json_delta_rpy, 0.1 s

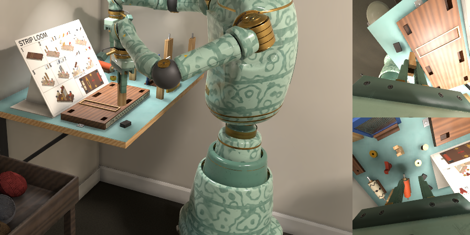R 485 -420 155, -1 0 -100, 61 79 -1, 38. L 480 40 122, 0 0 -100, 30 -95 0, 15. Base. Camera 583 1672 741, -17 -90 -40, -99 15 7

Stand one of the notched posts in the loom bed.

{"right": {"position": {"x": 4.6, "y": -22.7, "z": -5.8}, "rotation": {"roll": -0.1, "pitch": 0.2, "yaw": -5.0}, "grip": 0.33}, "left": {"position": {"x": 11.3, "y": 9.5, "z": 0.0}, "rotation": {"roll": -0.2, "pitch": 0.1, "yaw": 7.1}, "grip": 0.00}}
